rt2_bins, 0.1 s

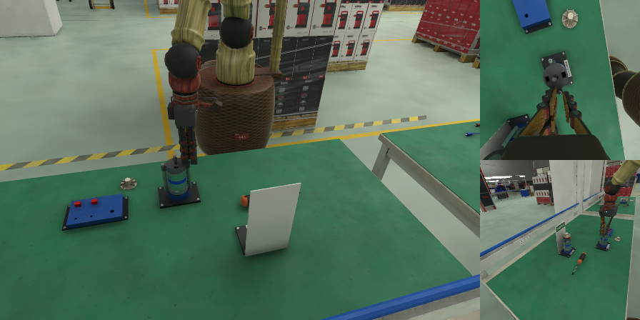R 511 -234 151, 0 0 -100, -98 19 0, 13. Base. Camera 1233 -266 677, -77 20 -60, 22 98 4

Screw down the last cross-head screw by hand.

0 127 128 128 128 128 171 229 128 128 128
